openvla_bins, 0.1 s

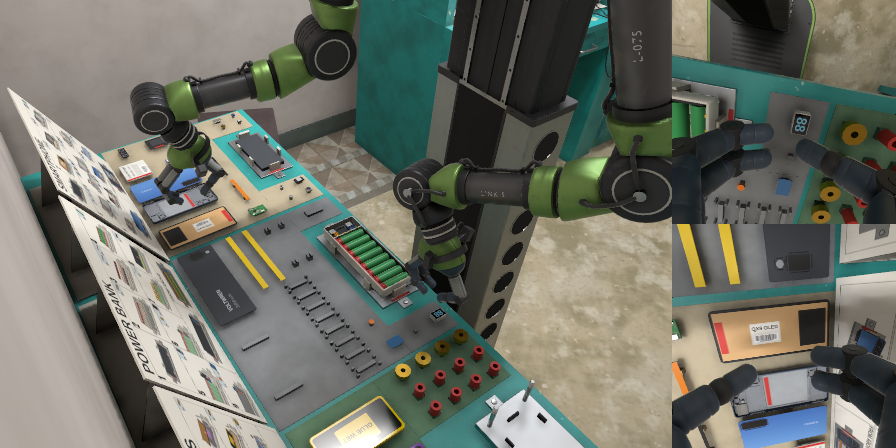R -313 -56 1219, -13 79 60, -81 26 -52, 42, tips 0 -30 130, 12 29 131, -12 29 131. L 185 134 1070, -2 74 67, 63 53 -56, 18, tips 0 18 130, 12 -17 131, -12 -17 130. Base. Camera 1670, 2 -74 -67

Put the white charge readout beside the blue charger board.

128 128 128 128 128 128 86 128 128 128 128 128 128 128 128 128 128 129 129 128 128 128 37 128 128 128 128 128 128 128 128 128 128 128 128
